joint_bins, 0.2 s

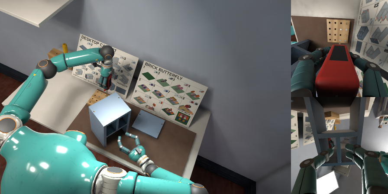R joints 54 94 -96 134 58 43 -97, 321 -163 163, 46 89 -1, -89 46 0, 30, tips 0 -24 145, 12 22 146, -12 23 146. L joints 102 35 -66 66 -88 100 51, 559 66 225, -3 -1 -100, 100 -2 -3, 35, tips 0 25 145, 12 -27 146, -12 -27 146. Torso joints 468. Base. Camera -190 -337 1284, 58 12 -80, 38 -91 13

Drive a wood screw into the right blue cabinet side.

128 128 128 128 128 128 128 61 128 128 128 128 128 128 128 128 128 127 127 127 128 127 126 128 42 128 128 128 128 128 128 128 128 128 128 128 128 128
